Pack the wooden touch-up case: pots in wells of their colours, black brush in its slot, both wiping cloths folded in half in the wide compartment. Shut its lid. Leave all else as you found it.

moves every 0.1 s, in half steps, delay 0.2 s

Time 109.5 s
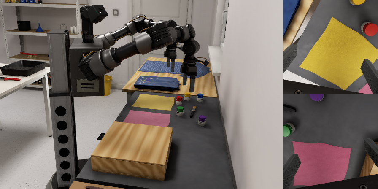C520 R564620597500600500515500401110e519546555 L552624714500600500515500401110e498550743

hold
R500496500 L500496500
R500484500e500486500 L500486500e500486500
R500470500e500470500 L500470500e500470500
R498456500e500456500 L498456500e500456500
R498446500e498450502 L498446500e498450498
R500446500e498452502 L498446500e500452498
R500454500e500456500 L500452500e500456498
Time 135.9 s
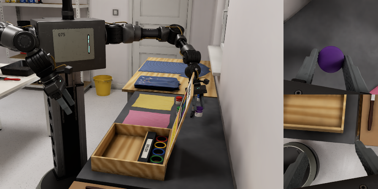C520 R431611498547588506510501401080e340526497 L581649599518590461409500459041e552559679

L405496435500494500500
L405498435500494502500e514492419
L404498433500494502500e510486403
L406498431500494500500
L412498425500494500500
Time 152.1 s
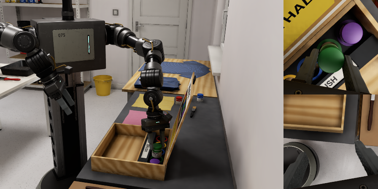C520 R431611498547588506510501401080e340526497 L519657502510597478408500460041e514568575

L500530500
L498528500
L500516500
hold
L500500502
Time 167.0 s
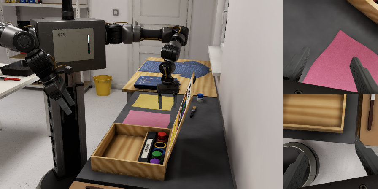C520 R431611498547588506510501401080e340526497 L538645591504598482401501483070e556558653

L533502614
L535502612498494500500
L537504611496484498500
L537504611496480496500
L539504609496480496500e431508614
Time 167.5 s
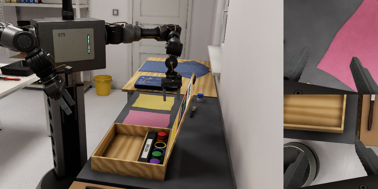C520 R431611498547588506510501401080e340526497 L546646621504598482402501482070e549559687

L541506609494478498500e424512608
L543508609494478498500
L545508611494480496500
L543508611496480496500
L543506609494478496500e429508562
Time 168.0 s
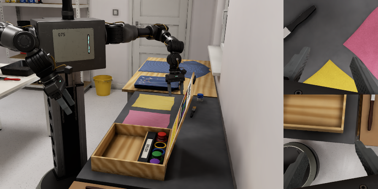C520 R431611498547588506510501401080e340526497 L557647649510597478407502464070e532561716

L542506607494478496500e438508549
L545506611494480496500e441506543
L545506611496480496500e449504534
L543508611496480498500
L543508609494480498500
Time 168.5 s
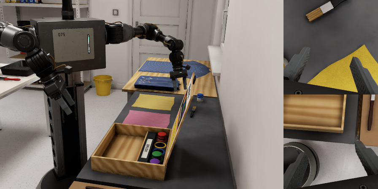C520 R431611498547588506510501401080e340526497 L568649677517596475415501448070e514562731

L540506601494480496500
L535506590496482496500
L527504566498486498500
L518502545500492498500
L512500525500496498500
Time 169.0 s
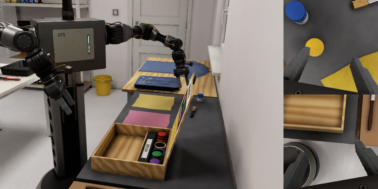C520 R431611498547588506510501401080e340526497 L578651703522594474424500435070e507562735

L508500519500496498500
hold
L500500504
hold
hold
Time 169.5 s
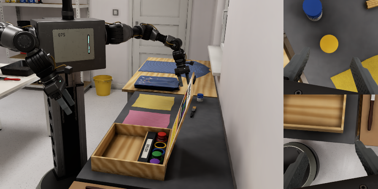C520 R431611498547588506510501401080e340526497 L580651708524594474427500432070e507562735

L506518496
L509538491498500500500
L515552489e519536484
L515556489498500498500
L515552489
L511544491
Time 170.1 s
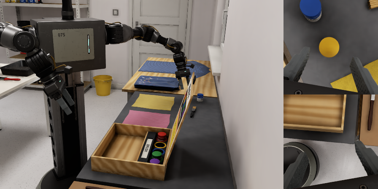C520 R431611498547588506510501401080e340526497 L582657707524593474427500432070e509566734

L508528493
L504516498500500500466
L502508498
hold
hold
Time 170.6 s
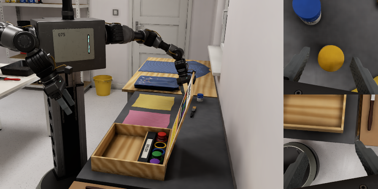C520 R432611498547588506510501401080e340526497 L585667705525593473427500432070e513572730

hold
hold
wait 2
L498476500
L498450500
L498424496
